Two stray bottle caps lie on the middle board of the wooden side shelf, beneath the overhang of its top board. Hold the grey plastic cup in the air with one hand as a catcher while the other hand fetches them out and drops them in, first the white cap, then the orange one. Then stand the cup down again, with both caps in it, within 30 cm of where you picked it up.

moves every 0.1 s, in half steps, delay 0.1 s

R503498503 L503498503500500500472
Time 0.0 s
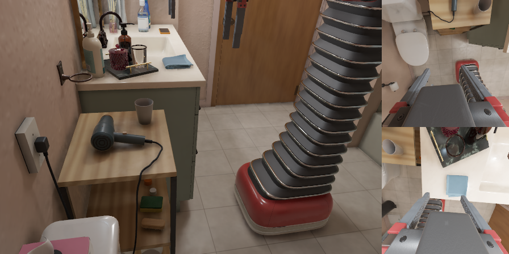C532 R483556570500600500482500598080e529490589 L532549435500600500482500598080e579487446

R493490487499498504500 L493506499500502506500
R477476466496498510500 L477520497499504516500
R461460435494494517500e492484449 L459538493499506527500e507562496
R451452411493492524500e493486434 L443550489498508533500
R452458401493492527500e502496436 L436552487498510535500e511584500
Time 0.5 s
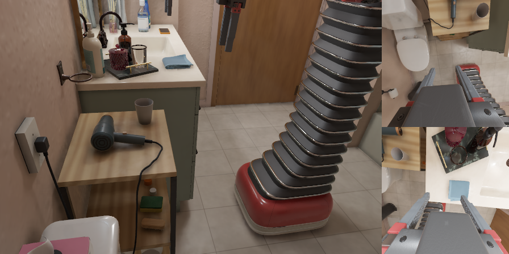C532 R477550560491600497479501598080e528488582 L525554434488599500485498599052e581495446

R465470405491492528500 L438546489497510534500
R478482412491492528500 L445540493498508533500e494600517
R489492409490492530500 L448540493498508533500e484612527
R497502398490492532500 L445548493498508535500e484620535
R506514387487490535500e544568456 L445556490497508537500e486612540
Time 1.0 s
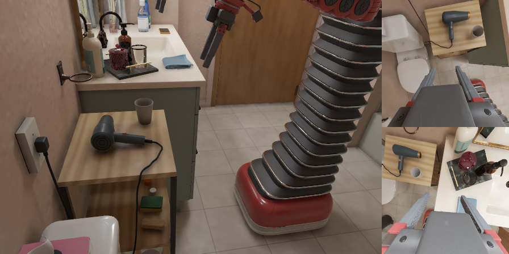C532 R472547541473596491473502596080e531490574 L513563431466594501493497600052e581510448

R516524377487488538500e558588448 L448556490497510540500e491608542
R526526384486488537500e565596446 L459552493497510540500e493606547
R527524402489490531500e565592444 L476544496497508534500e498586541
R524516428490492524500e561588437 L492534500497506525500e501566535
R521516442493494521500e561586428 L497528500497504520500e503554528
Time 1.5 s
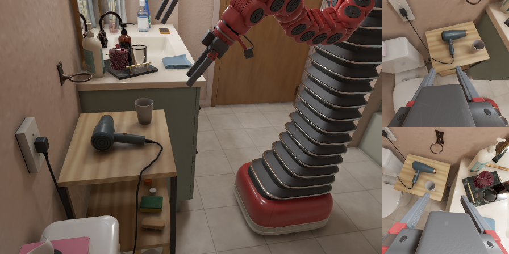C532 R475552516451585480465502594080e543508562 L504576429442581503501496600052e580533457

R521520445493494521500e567586420 L499526501497504523500e504556527
R528532427491494525500e585592407 L508536503499506527500e513570533
R537540415491492528500e598596400 L518542507498508533500e523584534
R537540418493492527500e589592408 L527540504497508531500e531582528
R533530436496494524500e571574432 L524530504496506524500e525564520
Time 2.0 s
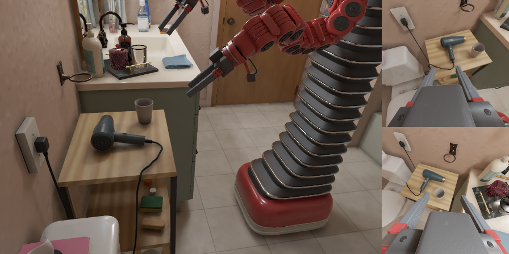C532 R481559499438573471459502591080e561527544 L505584429427568506506498600052e582548464

R518516465e540544463 L516516504497504514500
L506504506
hold
R501498501499500501500
hold
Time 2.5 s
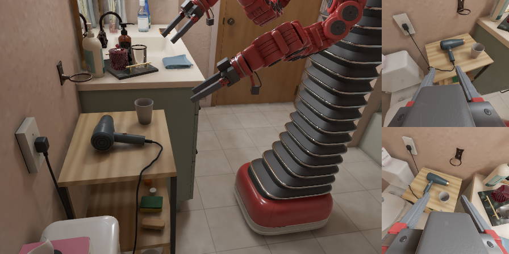C532 R484562493433567468457500590080e570537535 L507587430421561506508501600052e586556467

hold
hold
R501496504 L501496504
R503494506 L503494506
hold
hold
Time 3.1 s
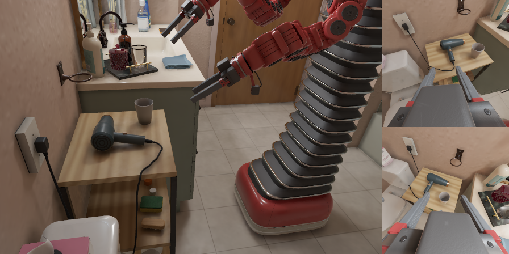C532 R484562493433567468457500590080e571537535 L508587430421561506508500600052e586556467

hold
hold
R503502503 L501502501
R503510503e496514501 L501510501e500514494
R503522503e496526501 L503522503e500526494
R500534503e494540503 L503534503e499540496
